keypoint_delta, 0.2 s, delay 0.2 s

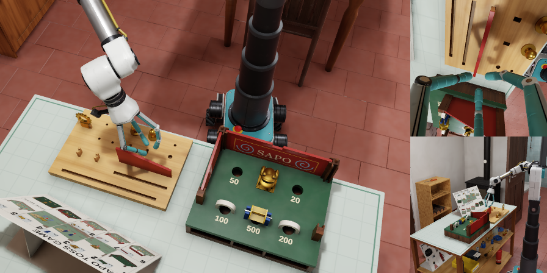R -146 1088 634, 34 93 -17, 54 -5 84, 28, tips 0 -20 199, 17 10 200, -18 10 200. Base. Camera 1241, 2 85 53, 100 -2 0

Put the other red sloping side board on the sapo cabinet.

R455534500530492498511495517t500501500i500500500m500500500 B500500500
